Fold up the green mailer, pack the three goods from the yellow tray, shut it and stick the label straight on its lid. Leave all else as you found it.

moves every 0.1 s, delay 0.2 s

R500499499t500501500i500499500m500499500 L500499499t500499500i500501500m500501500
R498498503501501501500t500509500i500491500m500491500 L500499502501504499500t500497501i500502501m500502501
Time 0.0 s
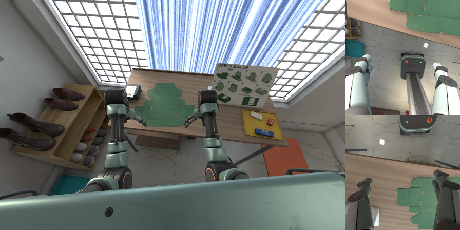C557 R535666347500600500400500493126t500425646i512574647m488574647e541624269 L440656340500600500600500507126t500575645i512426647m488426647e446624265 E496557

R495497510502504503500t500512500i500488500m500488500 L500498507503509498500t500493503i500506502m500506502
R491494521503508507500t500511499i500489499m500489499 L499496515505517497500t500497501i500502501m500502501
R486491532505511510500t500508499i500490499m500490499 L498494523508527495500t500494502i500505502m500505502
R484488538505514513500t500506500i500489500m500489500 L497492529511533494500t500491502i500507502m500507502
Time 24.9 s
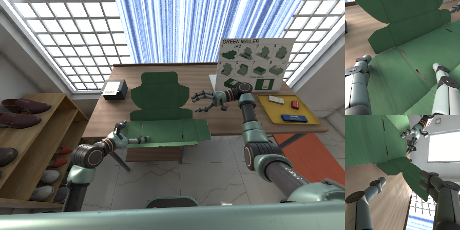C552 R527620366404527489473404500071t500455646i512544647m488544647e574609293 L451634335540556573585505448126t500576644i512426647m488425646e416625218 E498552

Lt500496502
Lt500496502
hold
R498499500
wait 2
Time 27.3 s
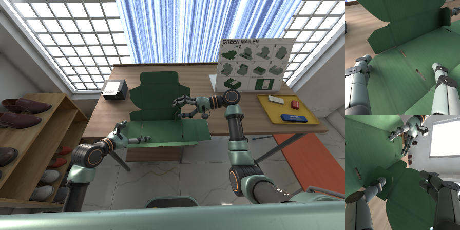C552 R502615354405530502470405504072t500455646i512544647m488544647e560623277 L451634336541556572585505448126t500575645i512426647m488425646e417625219 E498552

R495505504
R503496499500499500500t500500499
R513490494501497501500 Lm500509503
R523487492501496501500
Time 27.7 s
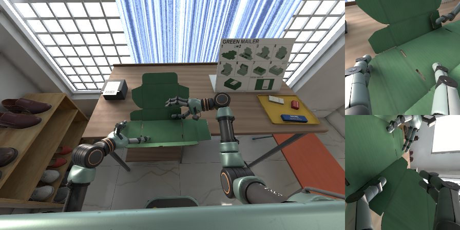C552 R496620356405531506469405506071t500455646i512544647m488544647e554623276 L451634336540556572585505448126t500575645i512426647m488426647e417625218 E498552

R531488492500495501500t500499500
R537491494499494500500 Lt500494502
R537496490
R537500481499498499500 Lm500510502
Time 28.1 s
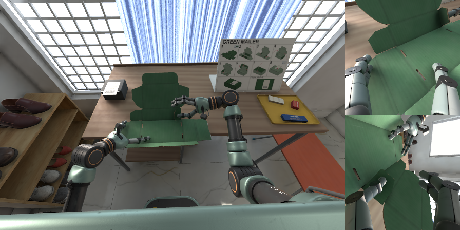C552 R505615353405530501470405504071t500455645i512544647m488544647e562622277 L451634336540556573585505448126t500576645i512426647m488426647e417625218 E498552

R536504470
R536506462500501499500
R532508459500502499500
R529509457500502501500 Lm500510504
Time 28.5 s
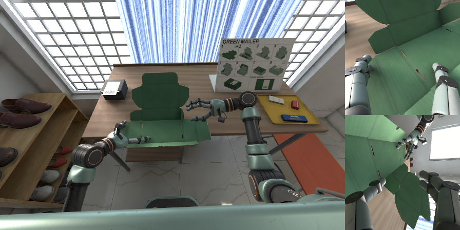C552 R521615345405531497469405504072t500455645i512544647m488544647e580621271 L451634335540556572585505448126t500576645i512426647m488425646e417625218 E498552

R522510458500501503500
R513511461501501504500 Lm500511504
R501512467501502505500 L498510499m500511504
R489512471501502506500
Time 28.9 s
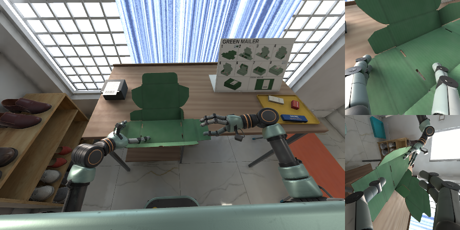C552 R533619327405530501470405504072t500455645i512544647m488544647e603615250 L451634336541556572585505448126t500575645i512426647m488425646e416625219 E498552

R479509479501501506500
R472505487501500504500 Lm500512504
R472502495501500502500
R478500499
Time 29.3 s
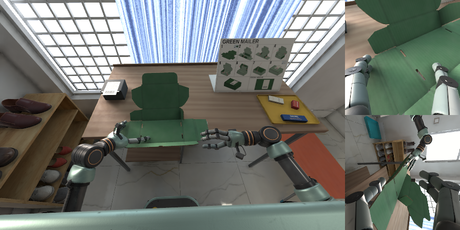C552 R530623315403522504478403503072t500455645i512544647m488544647e606612236 L451634336541556572585505448126t500575645i512426647m488425646e416625219 E498552

R488499501 Lm500512504
R494499501
Lt500494503m500512505
hold
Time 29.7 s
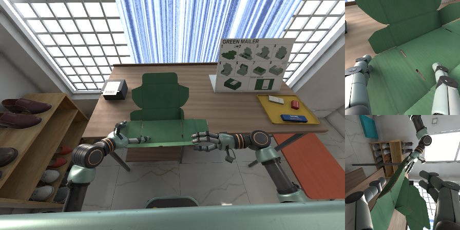C552 R521624313402520504480402502072t500455645i512544647m488544647e596619234 L451634336540556572585505448126t500575645i512426647m488426646e417625218 E498552

hold
Lt500494502
hold
R500501501 Lt500495502m500512503
hold
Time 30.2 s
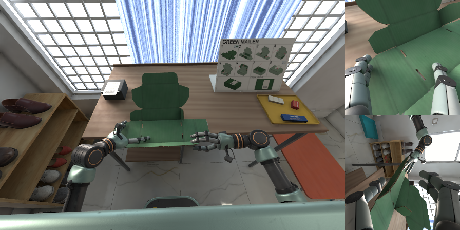C552 R521624313402521504480402502072t500455645i512544647m488544647e595619234 L451634336540556573586505448126t500575646i512426647m488426647e417625218 E498552

R499501500
R499500500
Lt500495502
R499499501
